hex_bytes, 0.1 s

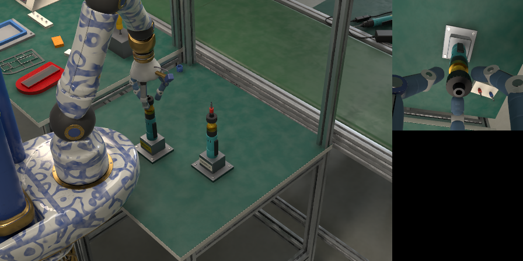R -176 1140 1458, 0 100 1, -92 1 -39, 40, tips 0 -28 146, 24 14 147, -25 14 146. Base. Camera 2097, -2 66 75, 100 3 0

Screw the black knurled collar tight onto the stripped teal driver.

8008008007FE7FF6CCC8D80080D8007F07F980080D7F9800800800800
